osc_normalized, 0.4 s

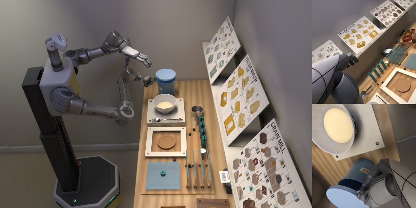R 664 199 199, 91 40 -1, -2 2 -100, 0, tips 18 45 133, 18 57 133, 7 49 68, -11 46 61. L 533 -42 450, 16 -16 -97, -83 52 -22, 104, tips 6 38 116, 25 -142 112, 7 -143 112, -11 -143 108. Base. Camera 520 -1621 1432, 6 78 -63, 99 -12 -6

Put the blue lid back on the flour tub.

[0.013, 0.105, -0.086, 0.003, 0.005, 0.011, 1.00, 0.000, 0.000, 0.000, 0.000, 0.000, 0.000, 0.000, 0.000, 0.000, 0.000, 0.000, 0.000, -0.049, -0.044, 0.014, 0.092, 0.009, -0.062, -1.00, 0.000, 0.000, 0.000, 0.000, 0.000, 0.000, 0.000, 0.000, 0.000, 0.000, 0.000, 0.000, 0.000, 0.000, 0.000]
